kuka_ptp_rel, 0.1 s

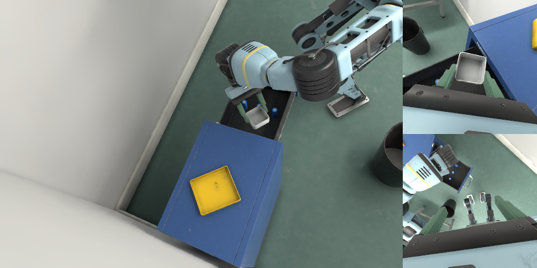R joints 163 3 -69 78 -61 115 -92, 431 29 1009, 0 0 -100, 0 -100 0, 110. L joints 139 21 -118 92 85 -104 -15, 555 234 629, -5 66 -75, 100 9 1, 59. Torso joints 159. Camera 710 678 1562, 4 -44 -90, -91 36 -22

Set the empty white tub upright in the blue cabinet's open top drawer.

L: PTP_REL {A1 -1.58, A2 -0.25, A3 -0.41, A4 -0.94, A5 -1.16, A6 0.94, A7 0.11}
L: GRIP(54.8)
